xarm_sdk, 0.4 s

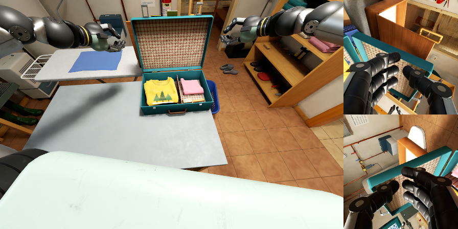R 774 -164 310, 63 64 -45, -49 -13 -86, 4, tips 0 -12 145, 23 10 147, 0 10 147, -23 10 147. L 649 333 310, 85 -28 -45, 49 12 86, 5, tips 0 12 145, 23 -9 146, 0 -10 146, -23 -10 147. Base. Head 8 58. Camera 123 10 576, 52 7 -85, 14 -99 0
right.set_servo_cartesian([773.5, -164.3, 309.9, -117.6, 13.4, -51.4])
right.set_gripper_position(25)
right.move_thumb(0.0, -11.5, 144.9)
right.move_index(23.0, 9.8, 146.5)
right.move_middle(0.0, 9.9, 146.8)
right.move_ring(-23.0, 9.9, 146.6)
left.set_servo_cartesian([649.0, 332.8, 310.0, 117.4, 13.7, 79.1])
left.set_gripper_position(31)
left.move_thumb(0.0, 12.0, 145.5)
left.move_index(23.0, -9.4, 146.4)
left.move_middle(0.0, -10.4, 146.5)
left.move_ring(-23.0, -10.2, 146.8)
base.move(0.0, 0.0, 0.0)
head.move(8.0, 58.1)

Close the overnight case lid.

right.set_servo_cartesian([791.0, -160.4, 317.7, -117.7, 13.4, -52.0])
right.set_gripper_position(26)
right.move_thumb(0.0, -11.3, 145.2)
right.move_index(23.0, 9.6, 146.6)
right.move_middle(0.0, 9.4, 146.6)
right.move_ring(-23.0, 10.3, 146.8)
left.set_servo_cartesian([671.7, 338.3, 317.7, 117.6, 13.8, 78.6])
left.set_gripper_position(28)
left.move_thumb(0.0, 11.9, 145.5)
left.move_index(23.0, -9.8, 146.5)
left.move_middle(0.0, -11.0, 146.5)
left.move_ring(-23.0, -10.4, 146.8)
